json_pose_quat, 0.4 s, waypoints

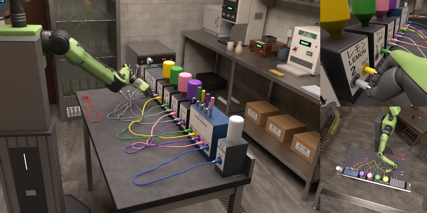R 341 -640 74, 21 -53 -82, -90 -44 6, 0, tips 15 38 125, 16 55 127, 7 44 68, -10 41 60. Base. Camera -1456 -455 845, 90 -12 -42, -12 -99 4
{"arm": {"position": [0.341, -0.640, 0.074], "rotation": [0.182, 0.815, -0.497, 0.237], "gripper": 0.000, "thumb": [0.015, 0.038, 0.125], "index": [0.016, 0.055, 0.127], "middle": [0.007, 0.044, 0.068], "ring": [-0.010, 0.041, 0.060]}, "base": [0.000, 0.000, 0.000]}

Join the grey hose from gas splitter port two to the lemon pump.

{"arm": {"position": [0.346, -0.646, 0.079], "rotation": [0.180, 0.811, -0.500, 0.243], "gripper": 0.001, "thumb": [0.019, 0.070, 0.109], "index": [0.023, 0.021, 0.109], "middle": [0.007, 0.044, 0.064], "ring": [-0.010, 0.042, 0.057]}}
